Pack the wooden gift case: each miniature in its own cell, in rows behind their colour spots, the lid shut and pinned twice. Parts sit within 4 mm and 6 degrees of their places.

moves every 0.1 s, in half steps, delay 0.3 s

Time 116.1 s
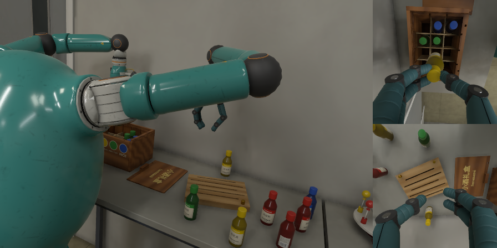C517 R528567472500600500409500542028t500477645i512522646m488522647e544512400 L437568538502600503457504410011t500515645i512487647m488487646e362520532

L499546496
L500554500
L500558500
L500564500
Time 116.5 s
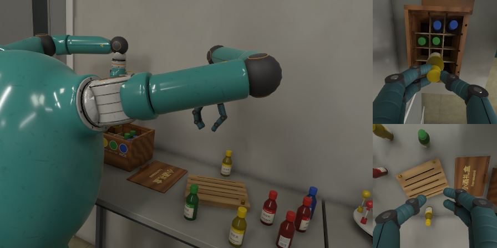C517 R528567472500600500409500542028t500477645i512522646m488522647e544512400 L437571537502600503457504410011t500515645i512487647m488487646e361521533

L500574500
L502582499
L500574500
L500558500
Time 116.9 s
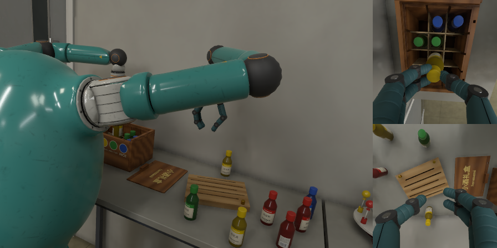C517 R528567472500600500409500542028t500477645i512522646m488522647e544512400 L436584537503600504457505410011t500515645i512487647m488487646e360528534

L500542500e500516500
L500530500t500486494i500514494m500511496e502508499
L500514500
hold
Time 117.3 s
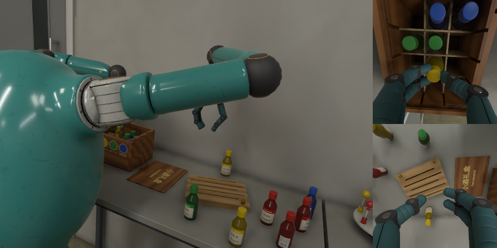C517 R528567473500600500409500542028t500477645i512522646m488522647e544512400 L436601537503600504457504410011t500515645i512487647m488487646e361537534

L500500500
hold
Lt500489496i500510496m500508497
Lt500496499i500504499m500503499
Lt500501500i500499500m500499500
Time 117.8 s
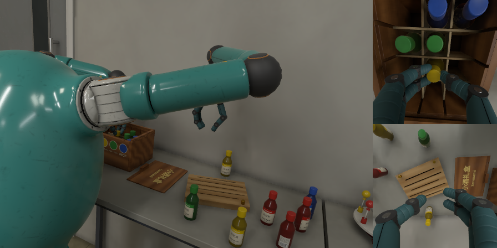C517 R528567472500600500409500542028t500477645i512522646m488522647e544512400 L437604537503600504457505410012t500515645i512487647m488487646e361537534

Lt500502500i500498500m500498500
Lt500503500i500497500m500497500
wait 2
Lt500499500
R499500498 L498498501
R498508486 L496482501
R496520468501500502500 L490464501500498500500t500503500i500496500m500496500
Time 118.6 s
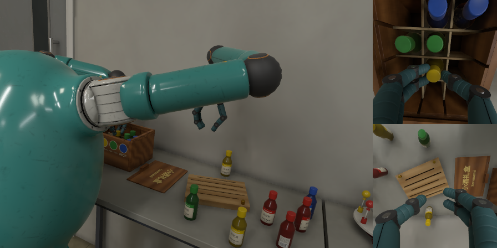C517 R528567472500600500409500542028t500477645i512522646m488522647e544512400 L436604537503600504457505410018t500519645i512483647m488483646e361537534

R494532446503500503500 L468446504t500505500i500495500m500495500
R493544427503500505500 L442438507498496501500
R490548418503500505500 L422440511498496501500t500503500m500497500
R489552414502500506500 L410450514499496502500t500502500
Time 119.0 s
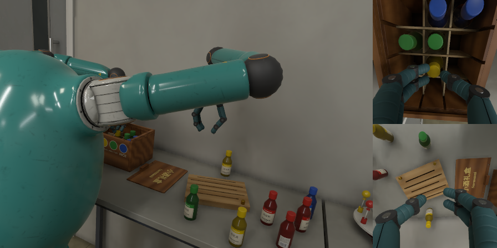C517 R528570468499600500409499542028t500477645i512522646m488522647e544513393 L435599537503600504458505409020t500519645i512482647m488482646e357534534

R489552414502500508500 L407454515499494502500
R490554418502500508500 L405456515499494502500
R492562430 L406456513499496502500
R494568448501500502500e481502460 L406458513497496503500
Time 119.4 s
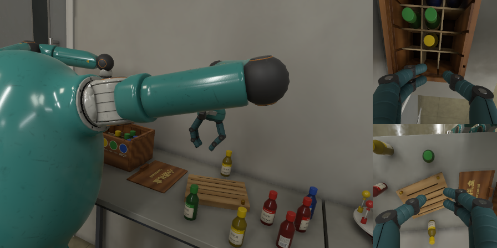C517 R526579453495600502409495542028t500477645i512522646m488522647e540513378 L420588539503600503460504408027t500522645i512478647m488478646e345528532

R497556474501500502500 L407458515496494501500
R500538492 L407458517498494501500
R501522498 L410458514499496502500e436472453
L418462512499496502500e444476455
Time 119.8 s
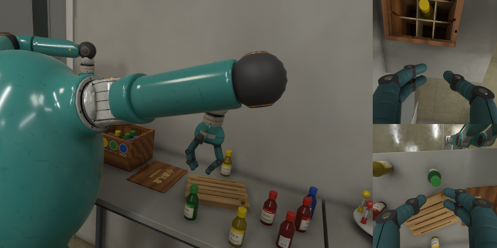C517 R523592438491600504410491542028t500477645i512522646m488522647e534512365 L400578542501600502464502407028t500523645i512478647m488478646e326523526

L436470509e462482465
L458482507501498502500
L483492505501498502500
L496498501
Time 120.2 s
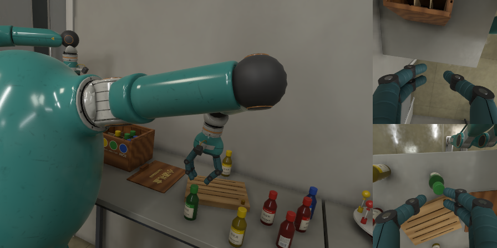C517 R523597437491599504410490542028t500477645i512522646m488522647e534512365 L381570544501600500467501405028t500523645i512478647m488478646e312518515

L500500500
hold
R498500501
R488508501
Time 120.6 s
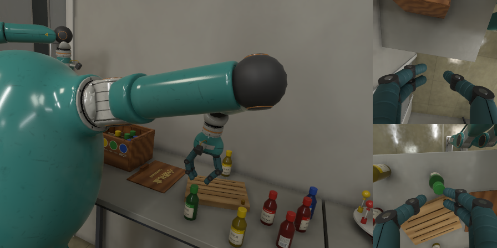C517 R524597437491600504410490542028t500477645i512522646m488522647e534512365 L375567545500600500469500405028t500523645i512478647m488478646e309516512

R481518499
R485528498
R494532500t500503500i500497500m500497500
R500530500t500503499i500498499m500497499
R502526499t500503500i500498500m500497500
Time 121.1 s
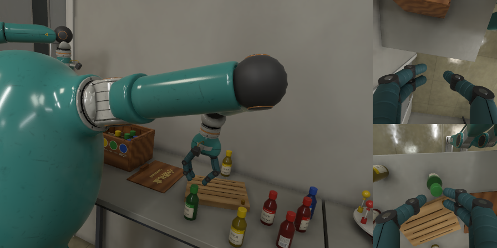C517 R521600437491600504410490542028t500477645i512522646m488522647e535513367 L375567545500600500469500405028t500523645i512478647m488478646e309516512

R500516500t500504499i500497499m500497499
Rt500509497i500493498m500493498
Rt500501500i500500501m500499500
Rt500504499i500497500m500496499
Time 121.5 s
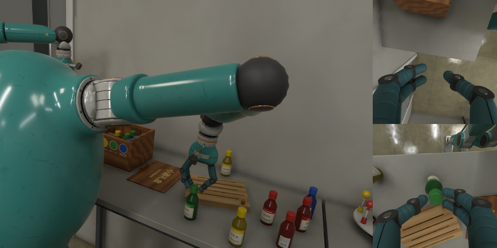C517 R521605437491599504410490542023t500479645i512520646m488520646e536513369 L375567545500600500469500405028t500523645i512478647m488478646e309516512

Rt500507498i500495499m500494499
R500496500t500513495i500490497m500490497
R500480500t500509497i500493498m500492498
R497458503t500510497i500493498m500491498
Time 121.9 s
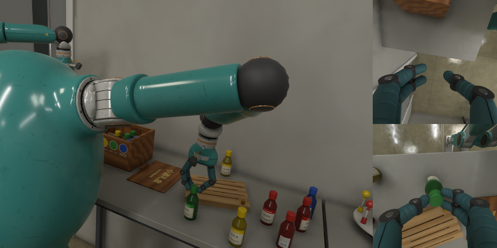C517 R521606437491599504410490542016t500484644i512517646m488516645e537514369 L375567545500600500469500405028t500523645i512478647m488478646e309516512

R489432513i500493498m500491497
R476416525500502500500t500511495i500492497m500490496
R460418544501504502500t500512495i500491497m500489496
R444432561501506502500t500513495i500490497m500488496
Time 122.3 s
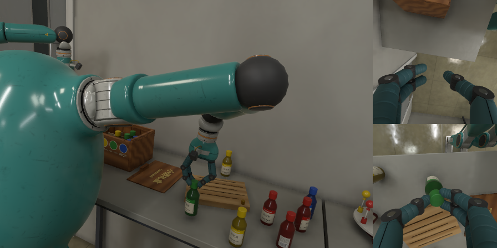C517 R520598438491600504410490542011t500486644i512515645m488514646e535512367 L375567545500600500469500405028t500523645i512478647m488478646e309516512

R432452572500506500500
R428466577500506500500
R426470580500508500500e528502621
R424472578501508502500e515492626
